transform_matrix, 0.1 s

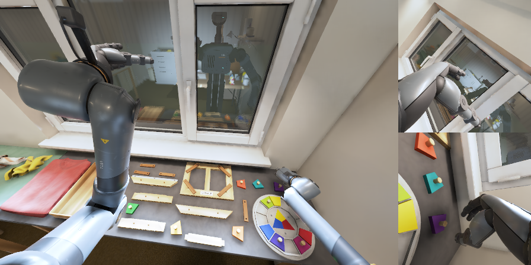R 548 -473 94, 25 -53 -81, 92 40 2, 42, tips 17 17 123, 26 76 124, 6 76 124, -13 41 66. L 544 183 705, 85 -52 -8, -52 -85 -10, 96, tips 17 13 122, 29 -106 123, 6 -107 125, -18 -107 121. Base. Camera 136 0 770, 78 1 -63, 1 -100 0
right matrix: -0.314 0.917 0.245 0.548 0.752 0.398 -0.526 -0.473 -0.580 0.019 -0.814 0.094; gripper: 0.042; thumb: 0.017 0.017 0.123; index: 0.026 0.076 0.124; middle: 0.006 0.076 0.124; ring: -0.013 0.041 0.066
left matrix: 0.014 -0.521 0.854 0.544 -0.122 -0.848 -0.515 0.183 0.992 -0.097 -0.076 0.705; gripper: 0.096; thumb: 0.017 0.013 0.122; index: 0.029 -0.106 0.123; middle: 0.006 -0.107 0.125; ring: -0.018 -0.107 0.121
base: 0.000 0.000 0.000

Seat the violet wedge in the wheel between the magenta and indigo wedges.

right matrix: -0.178 0.972 0.150 0.550 0.795 0.232 -0.561 -0.471 -0.580 0.019 -0.814 0.094; gripper: 0.043; middle: 0.006 0.077 0.124
left matrix: 0.013 -0.520 0.854 0.544 -0.122 -0.848 -0.515 0.183 0.992 -0.097 -0.075 0.705
